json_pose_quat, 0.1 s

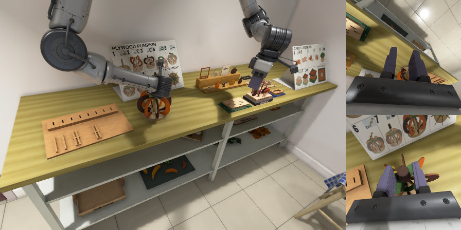R 12 -65 156, -77 42 -47, 47 88 3, 34. L 363 160 254, -6 -5 -100, 26 -96 4, 26. Base. Camera 612 -541 555, -57 58 -59, 67 74 7
{"right": {"position": [0.012, -0.065, 0.156], "rotation": [0.495, -0.199, -0.835, -0.135], "gripper": 0.034}, "left": {"position": [0.363, 0.160, 0.254], "rotation": [0.023, 0.990, 0.133, -0.032], "gripper": 0.026}, "base": [0.000, 0.000, 0.000]}

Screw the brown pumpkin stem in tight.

{"right": {"position": [0.011, -0.063, 0.156], "rotation": [0.439, -0.069, -0.894, -0.047]}, "left": {"position": [0.314, 0.156, 0.230], "rotation": [0.032, 0.975, 0.202, -0.083]}}
